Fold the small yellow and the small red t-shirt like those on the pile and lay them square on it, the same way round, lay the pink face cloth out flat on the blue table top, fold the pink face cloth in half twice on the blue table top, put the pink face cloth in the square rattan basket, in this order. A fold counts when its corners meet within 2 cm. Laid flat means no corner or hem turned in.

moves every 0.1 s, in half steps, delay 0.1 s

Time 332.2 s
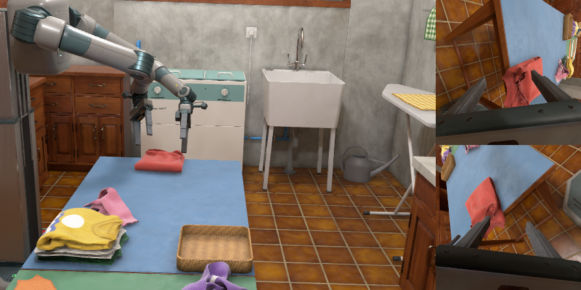C517 R426662775518569430444566551088e425576748 L469666769500567426500426433111e412592877

R522516464502536462500 L492504481
R522516464502534462514 L492506481496500500506
R521516466502534462500 L492506481
R519514466502534462509e499512488 L492506483498500500504
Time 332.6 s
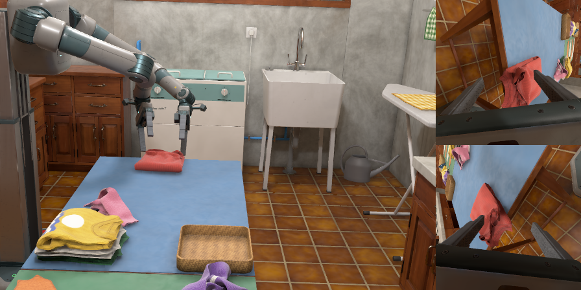C517 R430665769518566427470574560117e425578745 L468667767500566425500425434123e412594876

R519512468503530466500e501504490 L494504484
R515510472503526472503 L495504486498500500500
R512508481502520480500 L495502488
R507504487503514486500
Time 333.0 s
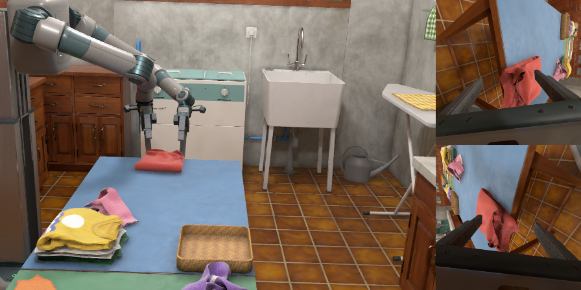C517 R433667765518564425493577564128e425580743 L467668764500565424500424435127e412595874

R503502492 L497498494
hold
hold
hold
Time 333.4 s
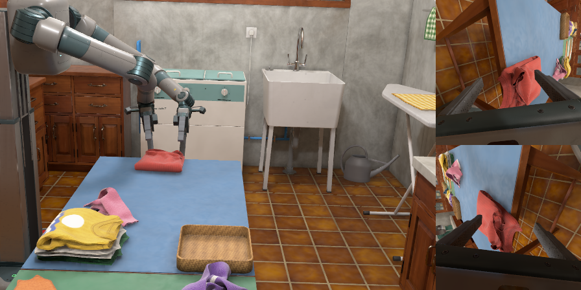C517 R434668764517564425500576565128e425580742 L467668764499565424500424435127e412596873

R497504494 L497502492
R499510488 L497510486
R500522476 L497522474
R502532462 L496532460
R502534443 L496534444
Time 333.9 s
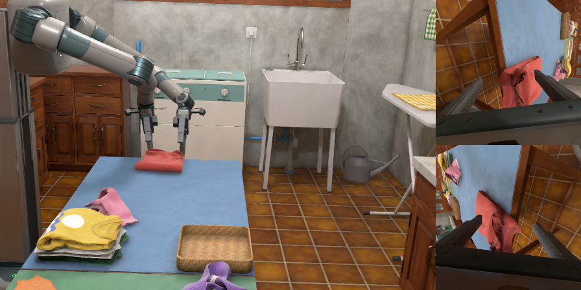C517 R434670762517564425500576565128e425581741 L467670762499565424500424435127e412597872

R501532430 L497532430
R499524430 L497526430500498498500
R500518436 L498518436
R499510452 L497510452
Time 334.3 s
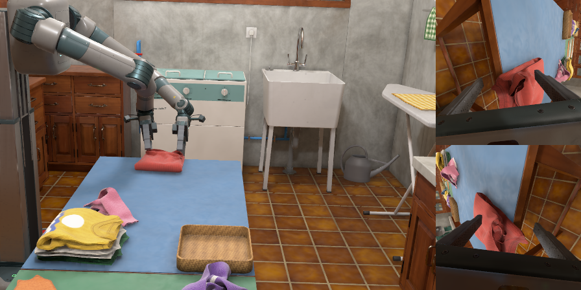C517 R434675752517564425500576565128e425583734 L467675751500564423500423436127e413600862

R499506468500500500476 L499504468500500500477
R499500488 L499498488
R498494504500500500460 L498494504500500500467
R498490516 L498490516
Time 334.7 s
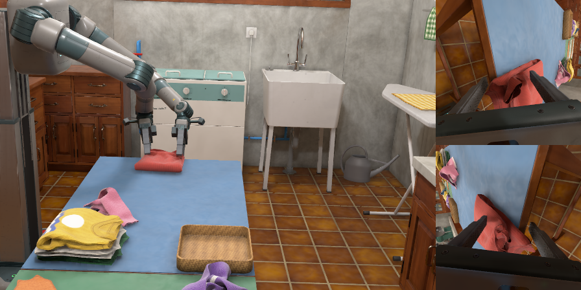C517 R434676747517564425500576565090e426583729 L467676747500564423500423436090e413602857

R498484522498500498490 L498484520500500498490
R496482524500500498490 L496486522500500498490
R496476524500500498490 L496480521500500500490
R496480522500500500490 L496490521500500500490
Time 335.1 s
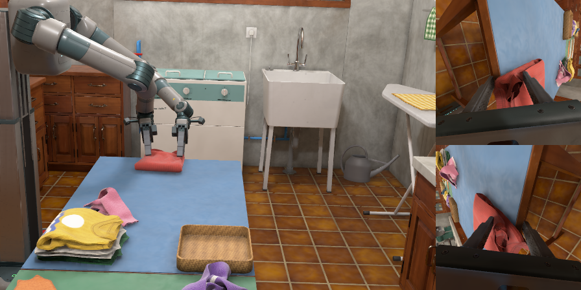C517 R435677750517564425500576565066e426583732 L467676750500564423500423436070e413601860

R496476522500500498490 L495492515500500500490
R496480519500500498490 L496500517500500500490
R495492513500500500490 L495504515502500500490
R499502508500500502490 L499502512500500500490
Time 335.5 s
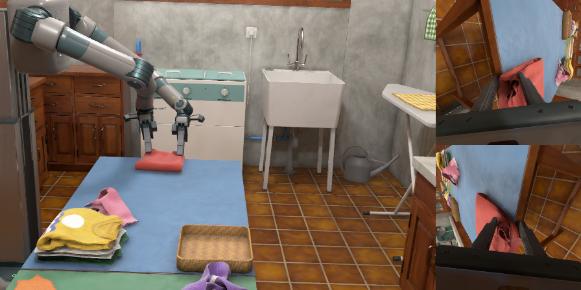C517 R434673753518564425501576565045e426582734 L466675753500564423500423436042e413601862

R501502510500500502490 L501494512500500500490
R499500510500500500490 L499490510500500500490
R497498510500500500490 L497488510500500500490
R497498508500500500490 L497490506502500500490
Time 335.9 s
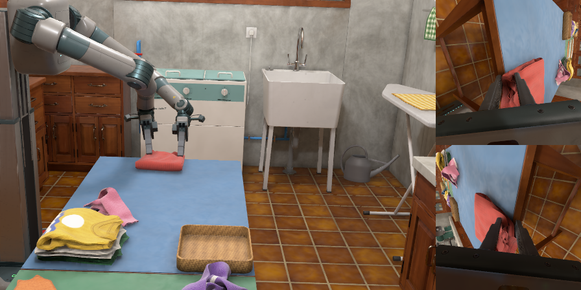C517 R434674755517564425500576565025e425583736 L467675755500564423500423436022e412601864

R497500506500500500490 L497494506502500500490
R498500502500500500490 L498496502500500500490
R498500500500500500492 L498500502500500500494
R500500498500500500493 L498500500500500500494
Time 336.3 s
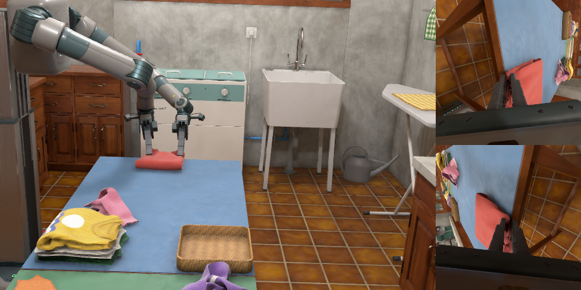C517 R434674756517563424500577564010e425583737 L467674755500564423500423436008e412600865

R498502500502500500495
R498502498502500500495
R498502500
hold
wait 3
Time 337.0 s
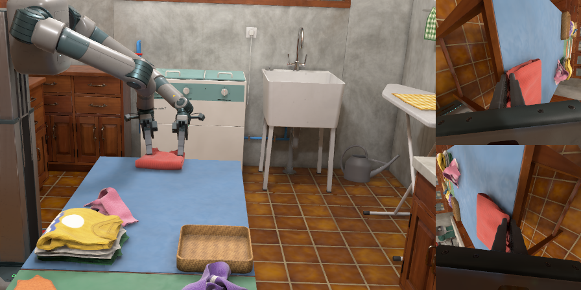C517 R434674756517563424500577564009e425583737 L467674755500564423500423436008e412600865

hold
R498494496504500500500 L498494500504500500500
R497482492508500501500 L498482498508500499500
R499460488514500501500e528452459 L499460492514500501500
R498436482520500500500e541418448 L498436484520500500500
R497412472524498500500e547396425 L497412474526498499500
